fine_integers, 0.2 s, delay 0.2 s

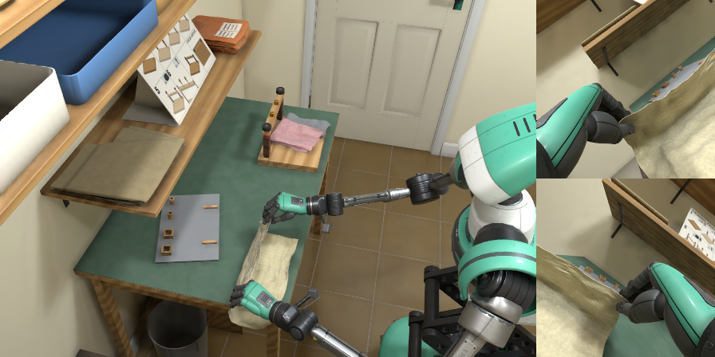R 680 -79 90, 68 15 -71, 70 15 70, 0, tips 16 40 125, 23 49 125, 4 47 126, -12 47 122, -28 49 109. L 681 218 89, 66 -23 -72, -67 26 -70, 0, tips 15 -40 125, 21 -50 126, 5 -49 127, -12 -47 122, -28 -49 110. Base. Camera 411 1000 1286, 18 -72 -67, -97 -24 0
68001,-7862,9017,15979,19765,8141,0,1553,3982,12476,2312,4945,12546,450,4722,12560,-1208,4660,12194,-2792,4914,10937,68132,21752,8927,-14527,21094,-8394,0,1486,-3951,12523,2136,-5001,12557,468,-4893,12652,-1213,-4740,12156,-2763,-4884,10953,0,0,0

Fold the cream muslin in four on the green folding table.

65307,-7817,7399,15740,19499,8425,0,1690,6151,11589,1993,3777,12063,471,4159,12228,-1207,4729,12193,-2784,4911,10937,65494,21672,7459,-14211,20829,-8819,0,1764,-6289,11585,1919,-3703,12083,455,-4081,12278,-1214,-4735,12157,-2749,-4966,10950,8,-20,-1
